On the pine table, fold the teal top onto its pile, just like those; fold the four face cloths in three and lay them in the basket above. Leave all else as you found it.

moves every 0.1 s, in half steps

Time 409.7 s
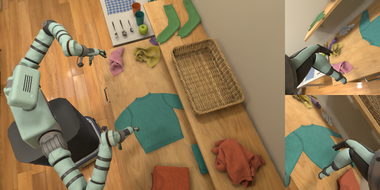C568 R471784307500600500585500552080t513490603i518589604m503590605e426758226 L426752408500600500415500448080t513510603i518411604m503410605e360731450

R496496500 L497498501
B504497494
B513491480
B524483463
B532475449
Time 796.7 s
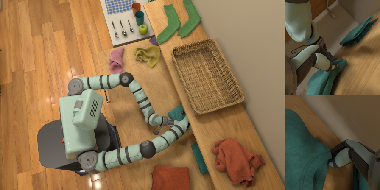C568 R578829332500600501596500527012t512527604i518552605m503551606e495771283 L549822323556583493418556508001t513468604i518455606m503455606e465775387

R490504498t501502501i500495500m500494500
R490502498499498502500t500501501i500495500m500494499
R490502498498498504500t500502501i500494500m500493499
Rt500503500i500494499m500493499
Rt500504500i500492498m500493499
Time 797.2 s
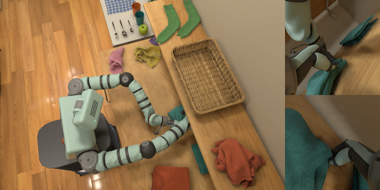C568 R576829332497600499596503528002t512531604i518547606m503545606e495771283 L549822323556583493418556508001t513468604i518455606m503455606e465775387

Rt501500500
Rt501506498i499494498m501495497
Rt502517494i498488495m501492495
Rt503526489i497482492m501489494
Rt504528486i497480490m501488493
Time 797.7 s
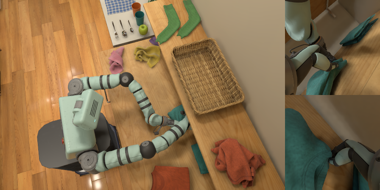C568 R576829332497600499596503528000t513531605i519544606m505542606e495771283 L549822323556583493418556508001t513468604i518455606m503455606e465775387

hold
hold
Rt503528487
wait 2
R495498497501500498500
R495490497502500496500e498490499
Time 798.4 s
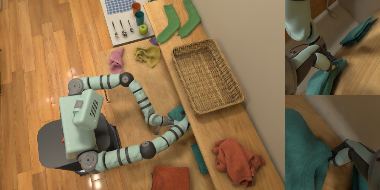C568 R576829331497600500596503528000t512531605i518544606m505542606e495770282 L549822323556583493418556508001t513468604i518455606m503455606e465775387

R495484497503500495500
R494476499502502492500
R492472498502502492500
R492476498501500494500
R494478499502500496500
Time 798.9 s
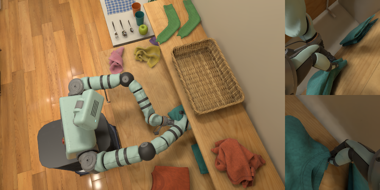C568 R576823331503600501596496527000t512531605i518544606m505542606e494763280 L549822323556583493418556508001t513468604i518455606m503455606e465775387

R495482497502500496500
hold
R496494500
hold
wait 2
R499488497502500496500 L500490500500502500500
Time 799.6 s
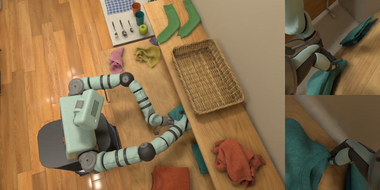C568 R576822331505600502596495527000t512531605i518544606m505542606e494762279 L549822323556583493418556508001t513468604i518455606m503455606e465775387

R503480495501500494500 L503480497
R503476495501500494500 L505476494500504500500e499488488
R503476493502500492500 L506476492500506500500
R507476490502500490500e501506487 L509476491500506500500
R508476488504500491500 L511478490500506500500
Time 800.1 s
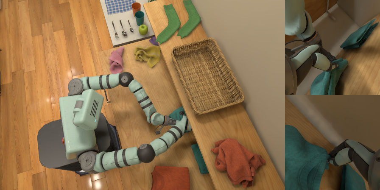C568 R578817329512599504595488527000t512531605i518544606m505542606e493759276 L551817321555583491418556512001t513468604i518455606m503455606e464772385

R510480487504500491500 L514478489500506500500
R510480487502500490500 L514480489500508500500
R509482484502500490500 L512482488498508499500
R510484483502500490500 L513484486499508497500
R513488482502500490500 L514486484501508498500
